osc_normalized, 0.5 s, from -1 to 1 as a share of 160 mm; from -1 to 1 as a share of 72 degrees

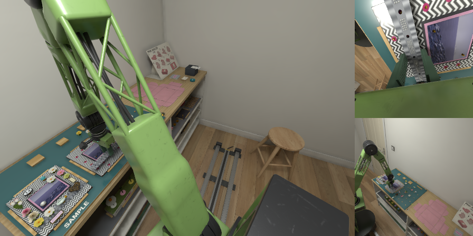R 588 4 43, 0 0 -100, 96 28 0, 33. Base. Camera -2 131 671, 52 -58 -63, -74 -67 0

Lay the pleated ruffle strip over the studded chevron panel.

[-0.007, -0.001, -0.045, 0.000, 0.000, 0.000, 0.46, 0.000, 0.000, 0.000]
